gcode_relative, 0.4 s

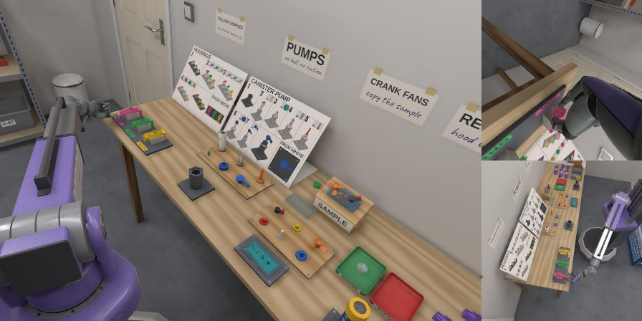R 651 607 39, 80 -48 -36, 36 86 -37, 6, tips 15 28 121, 15 65 123, 7 32 71, -8 28 65, -17 31 56. Base. Camera -45 -410 745, 69 35 -63, 52 -85 10

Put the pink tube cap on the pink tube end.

G91 G1 X3.7 Y-0.9 Z4.7 A0.2 B1.0 C0.0 S0.0
